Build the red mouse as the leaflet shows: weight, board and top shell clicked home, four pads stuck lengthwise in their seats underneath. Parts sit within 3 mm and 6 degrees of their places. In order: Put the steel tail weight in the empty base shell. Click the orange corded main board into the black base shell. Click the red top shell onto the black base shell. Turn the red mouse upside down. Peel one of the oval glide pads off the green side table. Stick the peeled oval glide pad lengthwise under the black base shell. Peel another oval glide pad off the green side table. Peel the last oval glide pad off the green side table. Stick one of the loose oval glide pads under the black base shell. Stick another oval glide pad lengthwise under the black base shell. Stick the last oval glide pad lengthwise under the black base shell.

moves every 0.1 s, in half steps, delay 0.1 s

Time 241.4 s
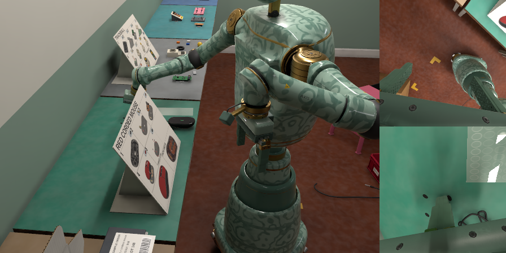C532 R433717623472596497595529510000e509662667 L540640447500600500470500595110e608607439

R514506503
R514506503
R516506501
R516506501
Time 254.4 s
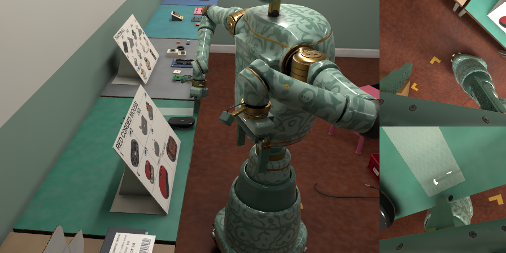C532 R508718637493598481535521592000e527620703 L540640447500600500470500595110e609607439

R514506527502468498500
R512506527502476498500
R510506525502490498500
R506506521
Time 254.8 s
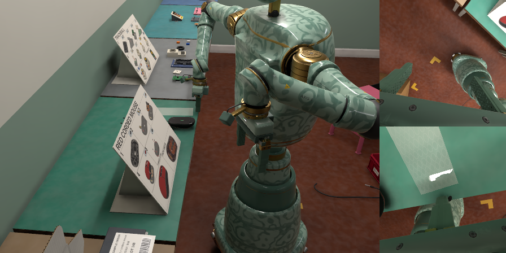C532 R510718641496598480520521596000e526615703 L540640447500600500470500595110e609607439

hold
hold
hold
hold
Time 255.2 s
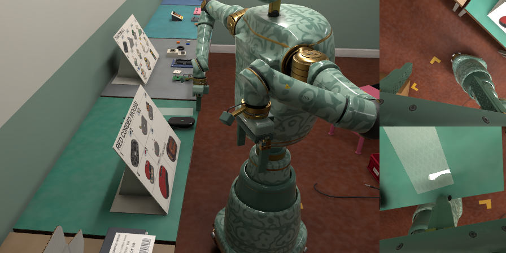C532 R510718642496598480519521596000e526613703 L540640447500600500470500595110e609607439

R505506516504484500500
R508508523504472500500
R508508527502478498500
R505508531
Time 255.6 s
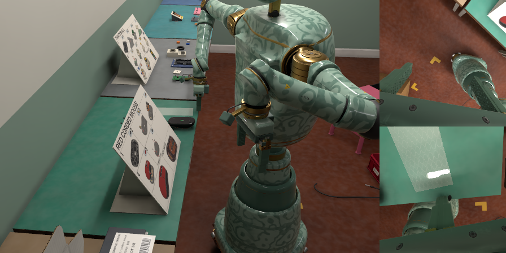C532 R510718643498598480509520597000e525612703 L540640446500600500470500595110e609607439

R503508530
R503508530
R503508530504508500500
R503508530504514500500
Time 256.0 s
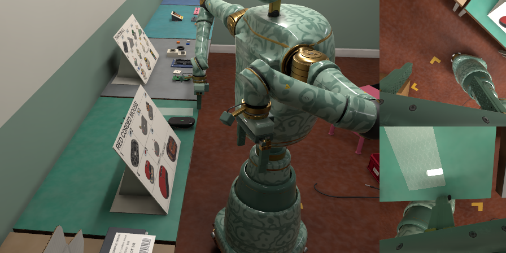C532 R511718647499598479505521598000e524608703 L540640446500600500470500595110e609607439

R503508530504512498500
R503506530
hold
R503506514
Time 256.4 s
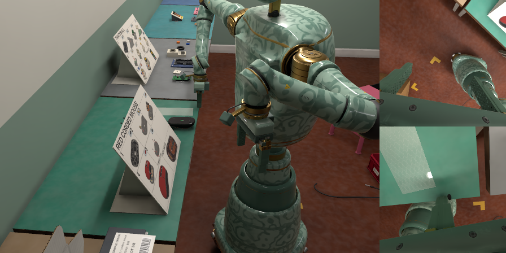C532 R511718651497598479513521597000e524604702 L540640447500600500470500595110e609607439

hold
hold
hold
hold
